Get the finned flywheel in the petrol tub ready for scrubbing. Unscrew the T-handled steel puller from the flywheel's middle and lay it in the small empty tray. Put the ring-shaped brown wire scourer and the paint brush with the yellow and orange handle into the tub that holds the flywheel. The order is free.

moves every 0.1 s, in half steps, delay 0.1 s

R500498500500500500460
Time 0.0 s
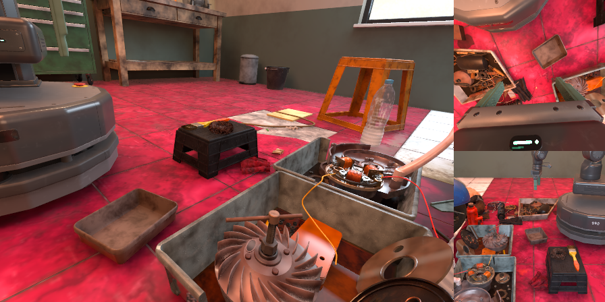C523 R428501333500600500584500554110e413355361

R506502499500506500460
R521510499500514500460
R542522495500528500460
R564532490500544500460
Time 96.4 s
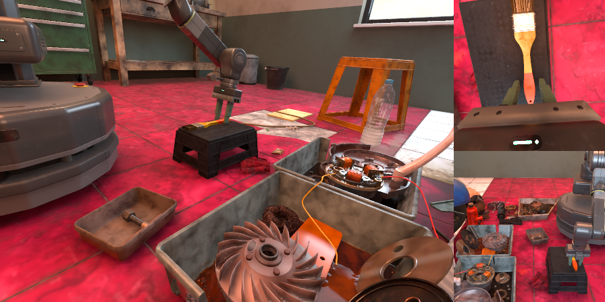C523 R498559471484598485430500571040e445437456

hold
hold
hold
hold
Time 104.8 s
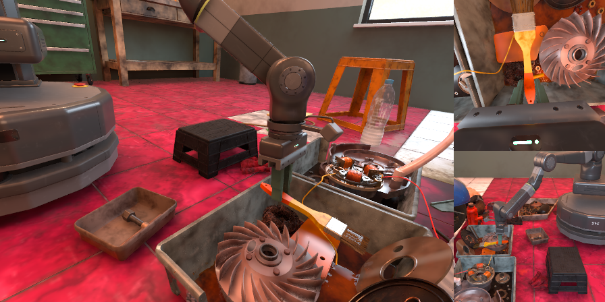C523 R532565354506600494434499425022e463445382

hold
hold
hold
hold
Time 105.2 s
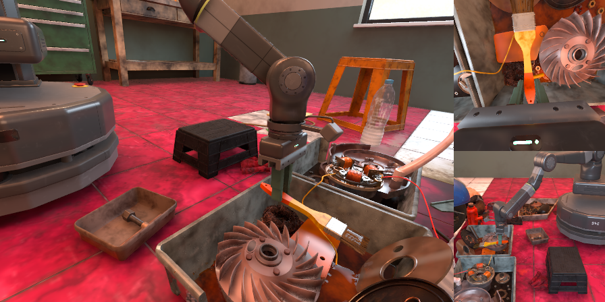C523 R532565354506600494434499425022e463445382

hold
hold
hold
hold
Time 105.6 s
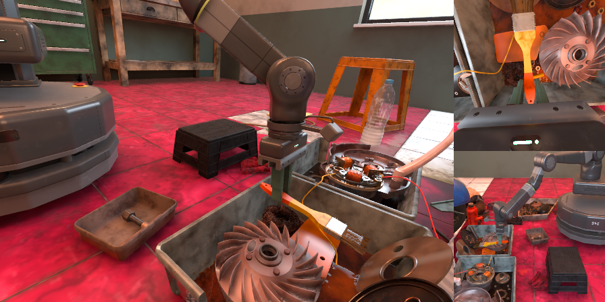C523 R532565354506600494434499425022e463445382

hold
hold
hold
hold
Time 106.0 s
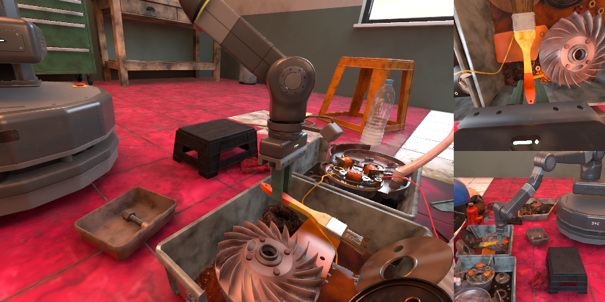C523 R532565354506600494434499425022e463445382

hold
hold
hold
hold
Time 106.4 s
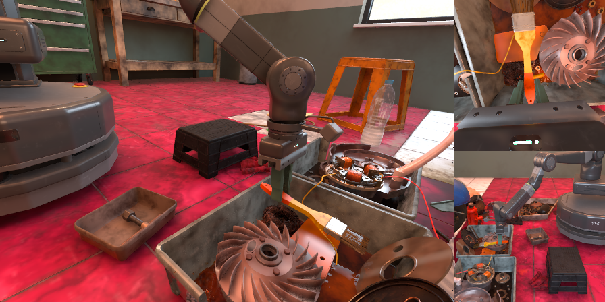C523 R532565354506600494434499425022e463445382

hold
hold
hold
R502508500
